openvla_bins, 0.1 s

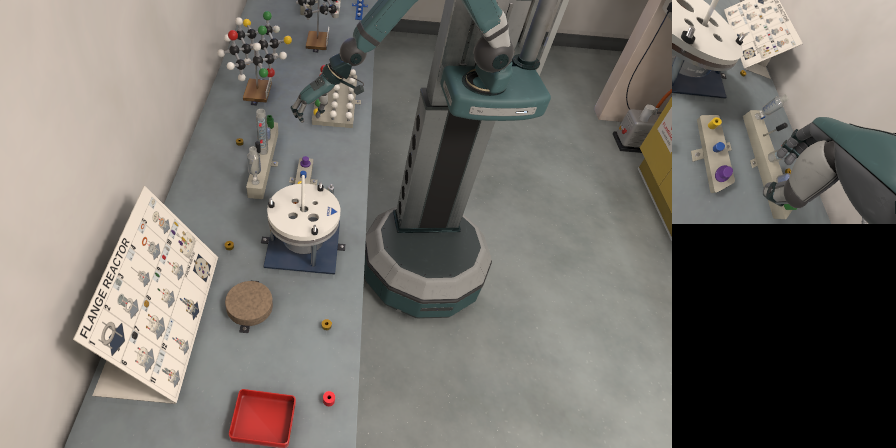R -79 -330 1590, -15 53 84, -91 27 -33, 38, tips 15 20 124, 21 73 125, 4 74 125. Base. Camera 1173, 5 -67 -74

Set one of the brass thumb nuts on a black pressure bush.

117 117 136 132 128 131 103 128 128 128 128 128 128 128 128 128 128 128 128
